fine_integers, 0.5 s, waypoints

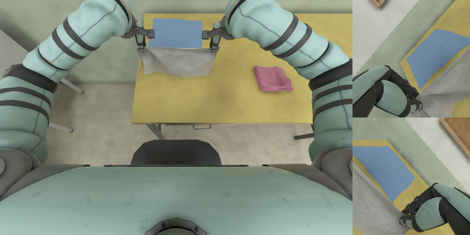R 522 -140 985, 3 0 -100, 100 -1 3, 0, tips 14 31 105, 18 43 106, 3 41 105. L 525 125 987, 3 -1 -100, -100 1 -3, 0, tips 11 -29 104, 18 -40 105, 3 -40 105. Base. Head 0 63. Camera 126 0 1325, 32 0 -95, 0 -100 0
52180,-13975,98530,22187,21924,391,0,1377,3118,10478,1798,4279,10571,275,4092,10527,52465,12547,98658,-21981,22187,-411,0,1111,-2866,10444,1770,-3967,10469,310,-4040,10503,0,0,0,-10,11004

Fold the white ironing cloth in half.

52185,-14032,98429,22186,21918,391,0,1806,6626,8525,1496,1875,9235,420,2896,9848,52474,12583,98541,-21979,22195,-408,0,1698,-6366,8624,1469,-1784,9171,439,-2878,9856,-3,2,1,-18,10986
